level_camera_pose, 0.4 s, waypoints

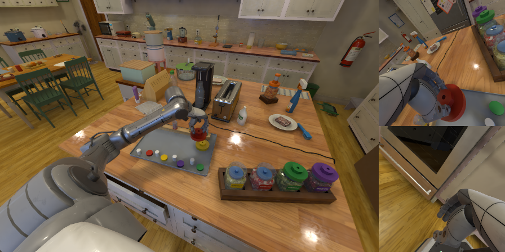R 220 1129 -328, 0 100 0, -23 0 -97, 30, tips 15 28 134, 25 74 135, 6 74 135, -11 74 131. L 46 501 558, 0 100 0, -91 0 -42, 30, tips 15 -27 134, 26 -74 135, 6 -72 135, -12 -47 60. Base. Head 35 40. Camera 1601, 0 64 76, 100 0 0
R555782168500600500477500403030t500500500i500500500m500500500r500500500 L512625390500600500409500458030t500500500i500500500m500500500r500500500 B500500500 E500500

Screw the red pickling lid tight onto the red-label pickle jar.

R555782168500600501477501403030 L541616368500600500425500434015t503461484i497523492m500518492r500501500
